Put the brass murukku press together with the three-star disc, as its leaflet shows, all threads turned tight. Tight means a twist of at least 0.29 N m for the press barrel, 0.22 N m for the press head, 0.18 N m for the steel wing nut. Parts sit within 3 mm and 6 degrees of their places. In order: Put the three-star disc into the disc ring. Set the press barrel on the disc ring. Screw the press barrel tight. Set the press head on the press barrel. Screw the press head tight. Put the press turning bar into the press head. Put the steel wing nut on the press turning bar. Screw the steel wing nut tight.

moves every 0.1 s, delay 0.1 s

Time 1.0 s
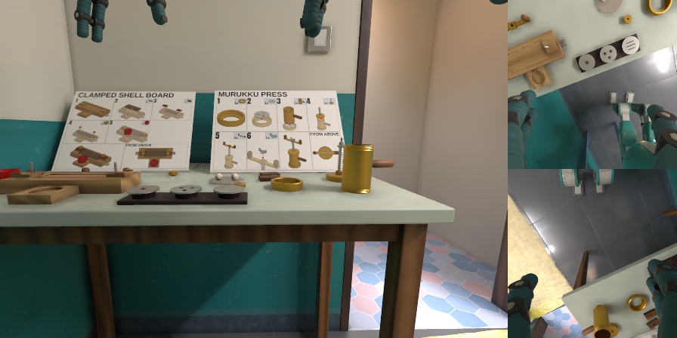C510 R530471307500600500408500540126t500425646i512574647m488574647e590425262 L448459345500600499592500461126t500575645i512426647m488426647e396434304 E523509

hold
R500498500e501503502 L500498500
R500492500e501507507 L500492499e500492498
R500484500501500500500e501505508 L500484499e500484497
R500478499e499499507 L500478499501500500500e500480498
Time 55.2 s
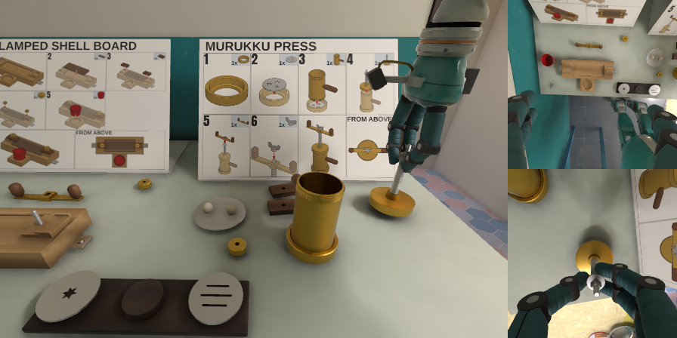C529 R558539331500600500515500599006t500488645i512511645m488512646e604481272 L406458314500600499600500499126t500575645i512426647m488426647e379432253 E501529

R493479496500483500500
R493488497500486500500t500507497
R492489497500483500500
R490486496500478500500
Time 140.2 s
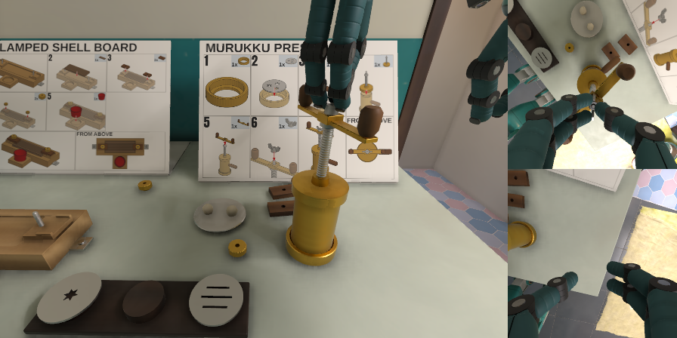C529 R569516317500600500595500531033t500474645i512525647m488525646e618463261 L519511311499600500558500582002t500511646i512493647m488493647e449443287 E501529

L500508500499542500500t500493498i500504498
L500509500500544501500t500494498m500503499
L499510500500544501500t500494498i500506498
L499511500499544501500t500494498i500507498m500505498
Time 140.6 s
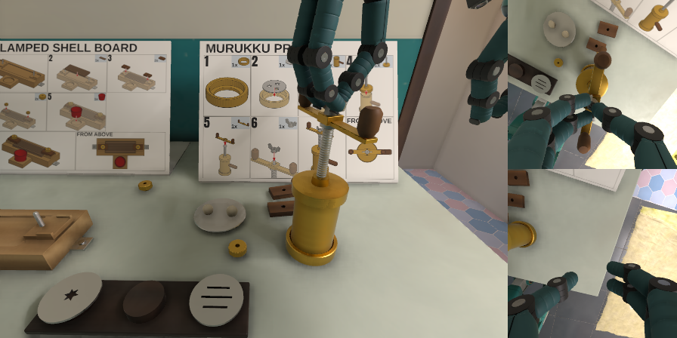C529 R569516317500600500595500531033t500474645i512525647m488525646e618463261 L519512311500600500593500537000t500508644i512491646m488494646e449446288 E501529

L499511500499545501500
L499511500499544502500t500493498i500509497m500507497
L499511500499544502500
L499511500499542502500t500492497i500511496m500508497
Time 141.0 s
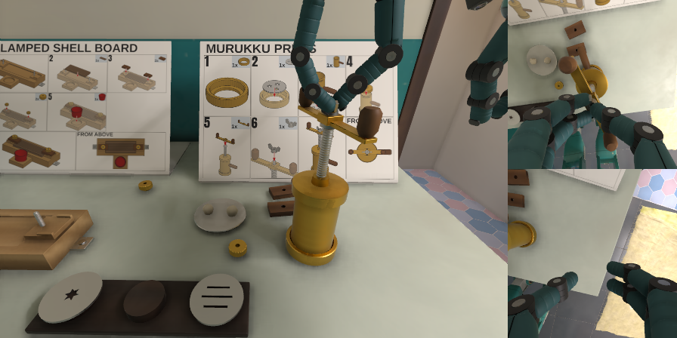C529 R569516317500600499595500531033t500474645i512525647m488525646e618463261 L519512311501600500596500472000t500506643i512490647m488493646e448448289 E501529

L499511500499533501500
L499511500499525501500t500491497i500512496m500509497
L499511500500521501500
L500511500500520501500t500490496i500514495m500510496
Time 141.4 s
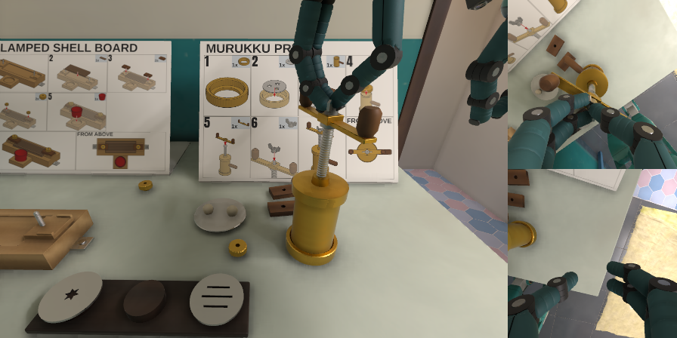C529 R569516317500600499595500531033t500474645i512525647m488525646e618463261 L519512311501600500571499429000t500505643i512490647m488494646e448450289 E501529

L500511500499520501500
L500511500499520502500t500489495i500516494m500511495
L500511500500520502500
L500512500500520501500t500487494i500517493m500512494
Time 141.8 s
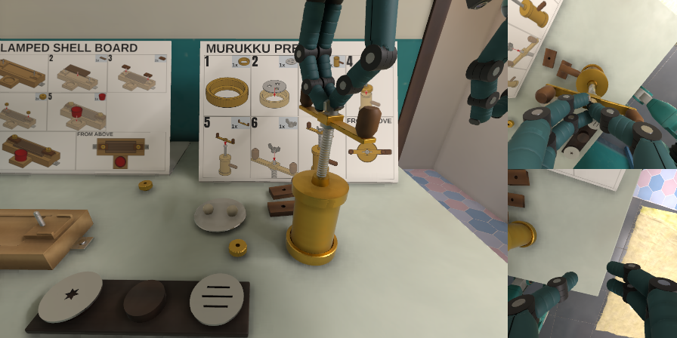C529 R569516317500600499595500531033t500474645i512525647m488525646e618463261 L519512311500600500547500412000t500505643i512489647m488495646e448451289 E501529

L500511500499520501500
L500511500499520501500t500486493i500519492m500512494
L500511500500515501500t500485492m500513493
L500512500500510501500
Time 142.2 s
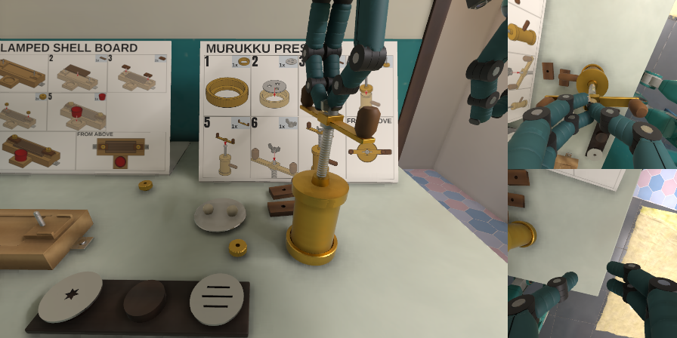C529 R569516317500600500595500531033t500474645i512525647m488525646e618463261 L519512311501600500520500402000t500505643i512489647m488496646e448451289 E501529

L500512500500508501500t500483491i500521491m500514493
L500511500500508502500
L500512500499507502500t500482490i500522490m500515492
L500512500499507501500
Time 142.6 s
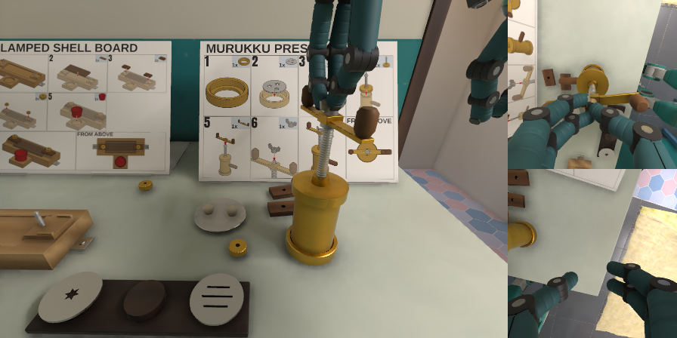C529 R569516317500600500595500531033t500474645i512525647m488525646e618463261 L519512311501600500508500400000t500505643i512488647m488496645e448452289 E501529

L500512499500508501500t500481489i500523489m500516491
L500512499500508501500
L500512500500508501500t500479488i500525488m500517491
L500511500500508501500
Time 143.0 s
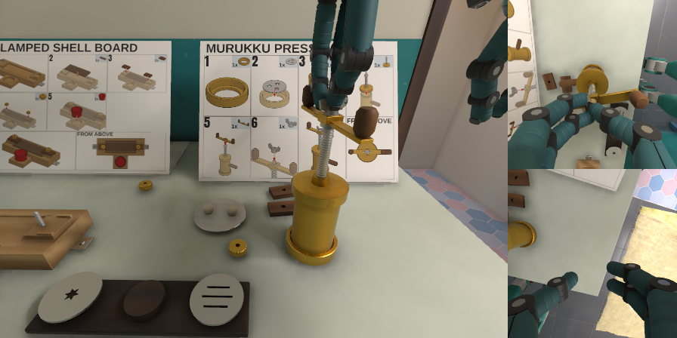C529 R569516317500600500595500531033t500474645i512525647m488525646e618463261 L519512311501600500499500400000t500504643i512488647m488496645e448452289 E501529

L500501501500500500500t500478487i500526487m500518490
hold
Lt500476485i500526487m500519489
hold
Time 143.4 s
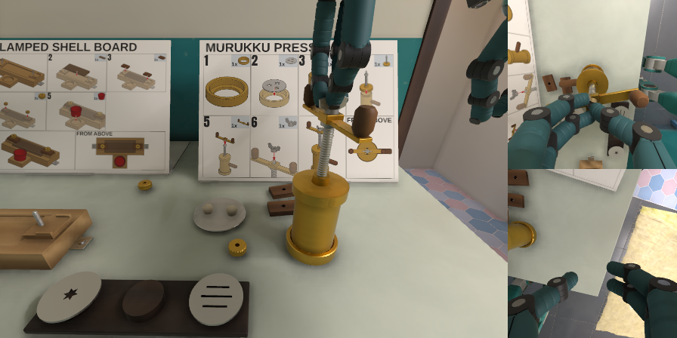C529 R569516317500600499595500531033t500474645i512525647m488525646e618462261 L518511311501600499497499400000t500505643i512489647m488497645e447452289 E501529

Lt500474483
Lt500475484
Lt500487493i500513495m500509495
Lt500501500i500500501m500499500
Lt500502500i500498500m500498500
Lt500503500i500497500m500497500
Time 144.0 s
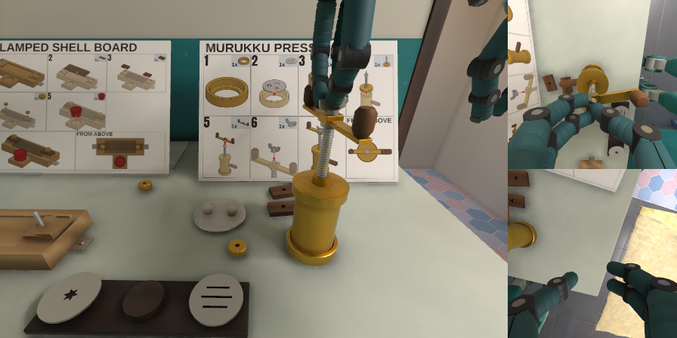C529 R569515317500600500595500531033t500474645i512525647m488525646e618462261 L518511311501600499496499400000t500505643i512489648m488496645e447452289 E501529

Lt500504500i500496499m500496500
L501501500t500512501i500492499m500489500
Lt500524502i500485499m500481501
Lt500531502i500485500m500479501
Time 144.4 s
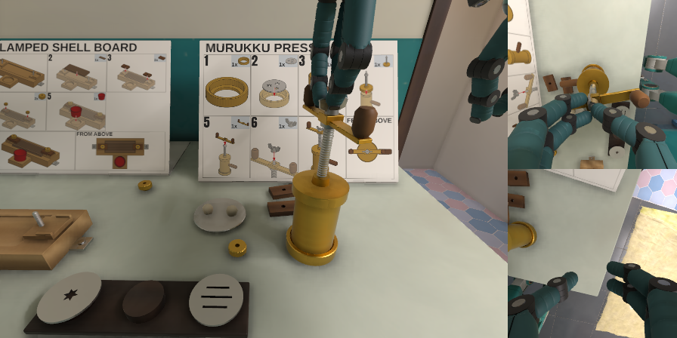C529 R569516317500600500595500531033t500474645i512525647m488525646e618462261 L519511311501600500496500400004t500509643i512485647m488491645e447452289 E501529

R500501500 Lt500519501m500484501
Lt500506501
Lt500498501m500496500
hold
